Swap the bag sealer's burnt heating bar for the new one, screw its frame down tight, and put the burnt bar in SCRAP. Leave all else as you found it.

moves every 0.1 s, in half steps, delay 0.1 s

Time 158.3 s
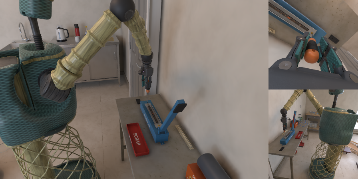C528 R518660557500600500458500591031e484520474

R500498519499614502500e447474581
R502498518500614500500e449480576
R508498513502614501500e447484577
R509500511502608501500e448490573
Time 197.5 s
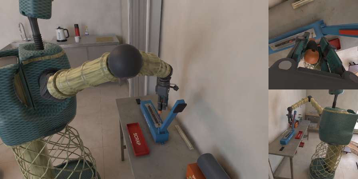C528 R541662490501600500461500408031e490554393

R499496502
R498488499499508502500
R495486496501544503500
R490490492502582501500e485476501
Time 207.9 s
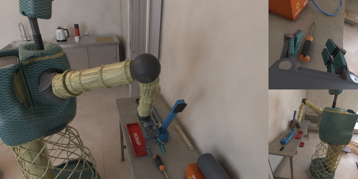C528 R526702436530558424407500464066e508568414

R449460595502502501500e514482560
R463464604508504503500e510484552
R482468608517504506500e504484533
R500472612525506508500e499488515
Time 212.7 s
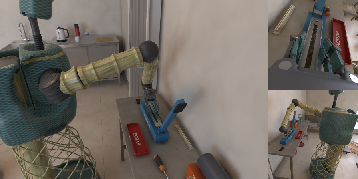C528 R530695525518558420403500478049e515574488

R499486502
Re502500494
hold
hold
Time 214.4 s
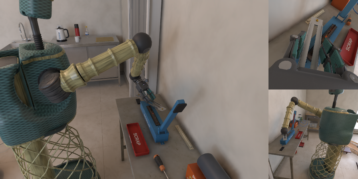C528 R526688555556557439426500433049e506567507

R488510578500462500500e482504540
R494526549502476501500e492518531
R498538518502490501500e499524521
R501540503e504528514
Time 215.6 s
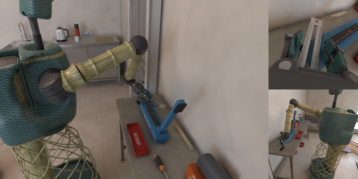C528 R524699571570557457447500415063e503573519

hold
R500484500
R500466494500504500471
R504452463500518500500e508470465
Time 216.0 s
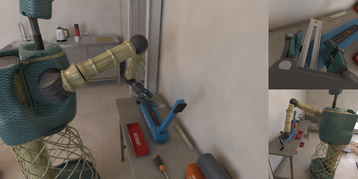C528 R524697571569557457447500415063e503572519

R508452427500536500500e519474443
R514466401500550500500e524482434
R515484387500558500500e531498426
R515494381500560500500e534506419
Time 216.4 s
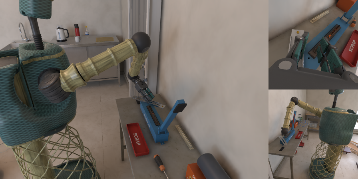C528 R526688554554558439425501434034e506567508

R515502381499560502496e533510416
R513516393499554502500e532522424
R510530413500544500500e528532442
R507540449498528499500e518532472
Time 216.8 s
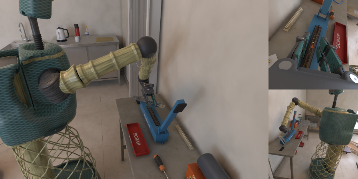C528 R529690529525558422405500470030e513569491

R501542484e511532499
R498528499
R497514501500500500470
hold
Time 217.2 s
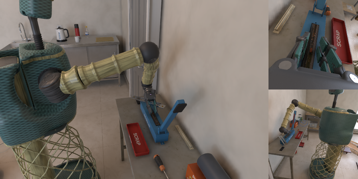C528 R530697525518557420402500478030e516575488

R500502500
hold
R499500502
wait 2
R497496501
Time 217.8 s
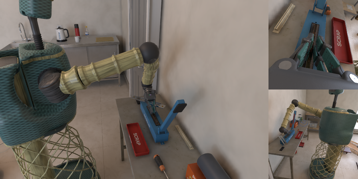C528 R530697525518558420402500478011e516576488

R497492501
R500484500
R500478500
R497474501
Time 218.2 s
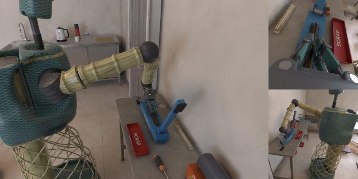C528 R530696525518558420402500478011e516574488

R496468499e496482486
R486452478e494468466
R472442457e491452451
R454454436500498500500e492452442
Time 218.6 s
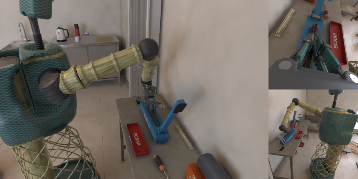C528 R529688523518558420402500478011e514569484

R440476421e496466437
R438502414e500482439
R440518410497500501500e502496444
R439532412e506508451
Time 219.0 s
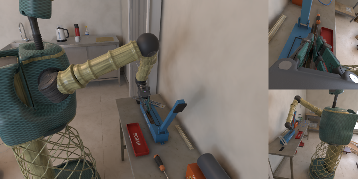C528 R517683507520558421403501476011e513561470

R440542414500500500500e510518459
R446554423e512526470
R453562433500500500500e517540482
R465554452e515538492
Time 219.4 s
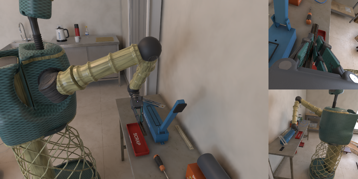C528 R504691488521558421403501475011e515564461

R478534471e509526499
R489516488e503514497
hold
hold
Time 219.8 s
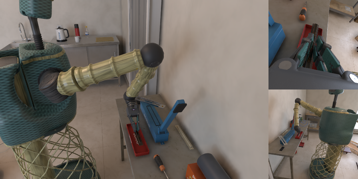C528 R499700481521557421403501475011e518570460

R499498502
hold
hold
R499510502
R500524500
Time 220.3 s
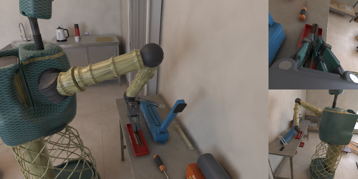C528 R499700481520558421403501475011e517570460

R500540500e511534516
R502550501e514544515
R500546500
R500534500
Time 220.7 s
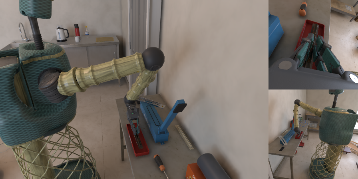C528 R499708481520557421403500476011e520577463

R500520500
R498510499500500500519
hold
hold
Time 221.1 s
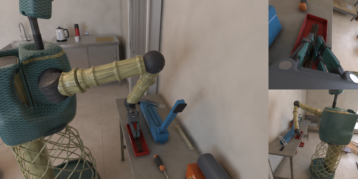C528 R499713481520557421403501475012e521581465

hold
hold
hold
R500482500
R502462501500500500514e493472478
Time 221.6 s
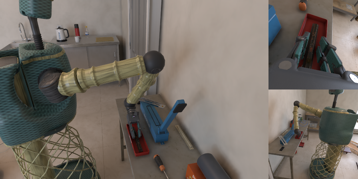C528 R499714480520557421403500475030e521581466

R510438501e487452468
R525418500e480434459
R552414501503502499500e474428447
R579422504503502497500e474438445
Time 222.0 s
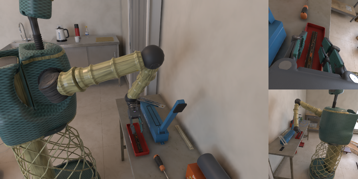C528 R502701481520558421403501475044e518570459

R598436510503500497500e479452457
R604450518505500497500e483468469
R607462526506500496500e491484484
R612474531506500496500e498496499
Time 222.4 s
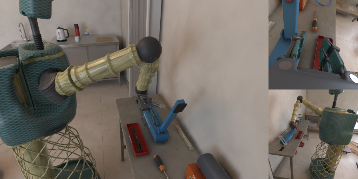C528 R522687483520560423403503477044e513560448

R613488534506500496500e505508510
R614502530506500496500e511520516
R612522519506498496500e516532520
R607544507504498495500e520546522
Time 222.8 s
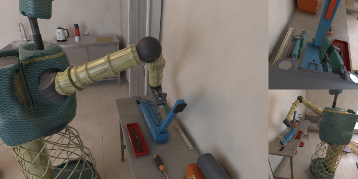C528 R547683489521563425403506478044e514561449

R597562493502498494500e522556522
R585570485502498494500e521558520
R562560485e516548514
R537540489501498496500e511534510
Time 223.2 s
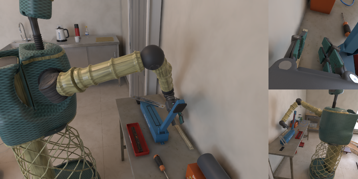C528 R569695488522564426403509478044e518572454

R516520495
hold
hold
hold
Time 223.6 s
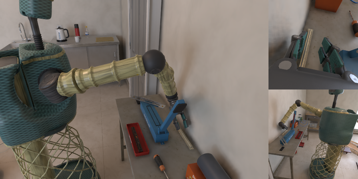C528 R574701487524564427403510478044e519577455

hold
hold
R502510501496500501504
R504522499490500503500
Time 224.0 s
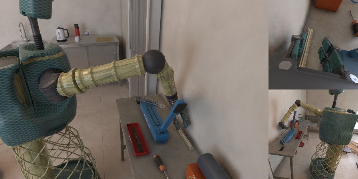C528 R574701487524564427403511478045e519577455

R509538499488500504500
R511550499488502504500e512548540
R506546500491500501500e511546531
R502536501e507532517
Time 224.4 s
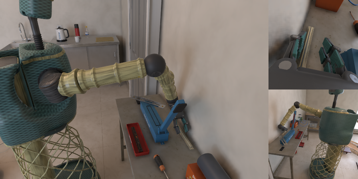C528 R576710486521558421403505478048e522584463

R497522501500500500500
R499510502
R499504502
hold
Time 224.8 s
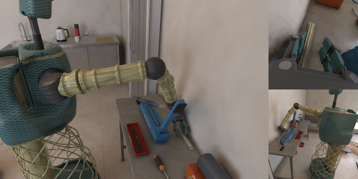C528 R576715486521557421403505478048e522589465

R498498499500498500460
R500498500500500500460
R499498502500500500460
R498500499500500500470
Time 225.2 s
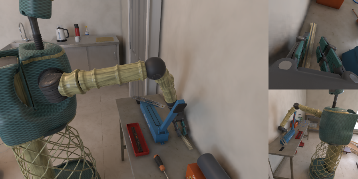C528 R576715486521557421403505477018e522589465

hold
hold
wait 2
R498496499
R498490499
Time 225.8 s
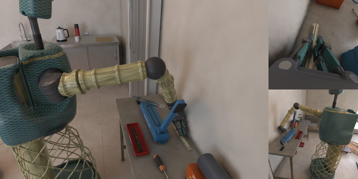C528 R576715486522557421403505477011e522589465

R498482499
R496476501
R495468503e496480488
R495456503e494474485
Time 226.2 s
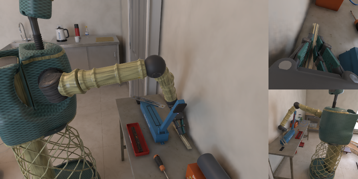C528 R575711486522558421403505477011e522586464

R491434501e489454477
R484412505e484438473
R464408519e482436485
R447418539497500501500e481442506
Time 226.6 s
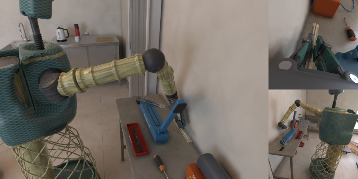C528 R573695487522558421403506477011e519576459

R431440559497502503500e483456524
R421460570499502504500e488470536
R415476577499502504500e491480545
R412486578499502504500e494492555
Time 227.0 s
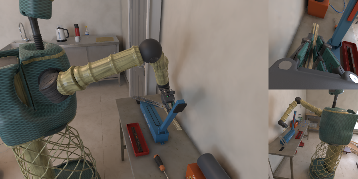C528 R557683500521558421403504477011e516566463

R414496581499502504500e493498563
R414506581499502504500e494504568
R417520577499502504500e497516571
R424536569499500504500e500528570
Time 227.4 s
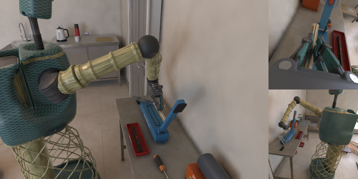C528 R539683517519557420403502478011e514564476

R450544547e502532551
R478544522e505532529
R494534504
R498524499
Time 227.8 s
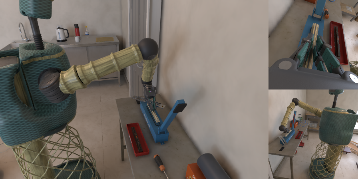C528 R530692525519557420403500478011e514570487

R499510502
R499502502
hold
hold
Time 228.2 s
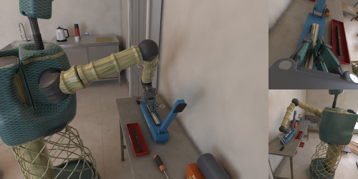C528 R530694525519557420403500477011e515572488

hold
R497502503503500497500
R496504507506500494500
R496506505506500496500
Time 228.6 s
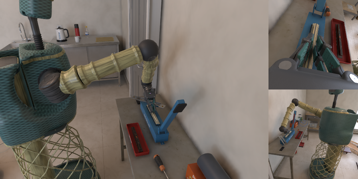C528 R530694526520558421403502478011e515572488

R497506501
R500506500
R500504500
R499502496
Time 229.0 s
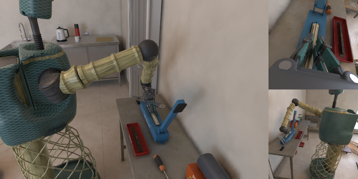C528 R529696526520560422403504478011e515573488

R500500494
R499500496498500499500
R499504502494500498500
R499506502
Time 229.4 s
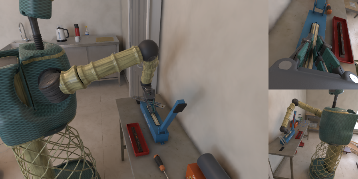C528 R529696525520559422403504478011e515573488

R499504502496500499500e503510505
hold
hold
R499500502
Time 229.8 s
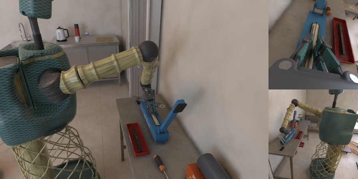C528 R529697526521557420403504478011e515574490

hold
R499500502500500500521
hold
hold
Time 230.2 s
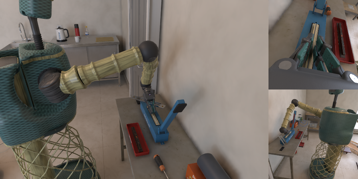C528 R529697526521557420403504478018e515575490

R498498499
hold
hold
hold
R500486500
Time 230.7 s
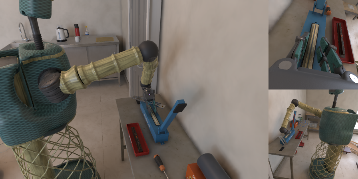C528 R529697526521557420403504477033e515574490

R499468502500498500534
R497444520502490501500e487460494
R493432544503478503500e481452500
R492440573507464504500e477454520
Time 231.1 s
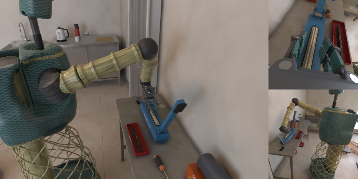C528 R529690527523557422403504474058e514569489

R488458597508452507500e474460533
R488480610508446509500e478478541
R489498613509444510500e482492540
R489518608509444510500e488504540
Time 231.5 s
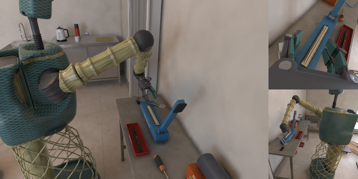C528 R527681547544563436417501444067e508561495

R488530597508448509500e493514540
R490532575506462508500e496518530
R495526547503476505500e500516519
R499516521
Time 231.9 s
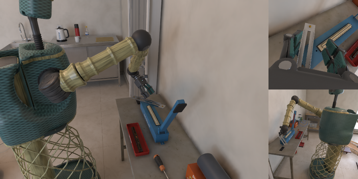C528 R525686568558570459442500418067e506563504

R499506504502496501500
hold
hold
R500500500
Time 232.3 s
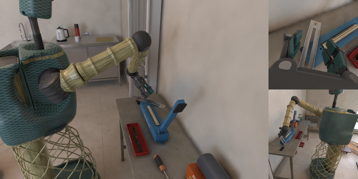C528 R524688571560571462447500415067e506564505

hold
R502502501
R503502499
hold
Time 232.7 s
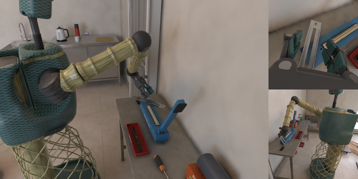C528 R525688571560571463447500415067e506564505

hold
hold
R500508500500502500497
R500520500
R500534500
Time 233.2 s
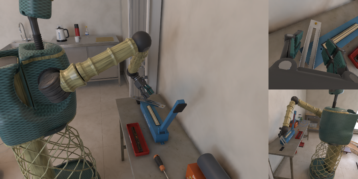C528 R525690570560571462446500416063e507565505

R500540500e507528511
R498536499e508528507
R500528500e504520506
R499518502
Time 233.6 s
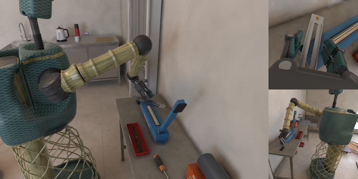C528 R525697570559571462446500416064e508570508

R497510501
hold
hold
R500498500500500500460
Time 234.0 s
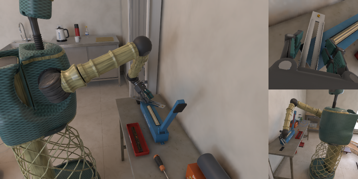C528 R525699571560571462446500416064e508572509

R500498500500500500460
R500500500500500500460
R500500500500500500490
R500500500500500500490
R500500500500500500490
hold
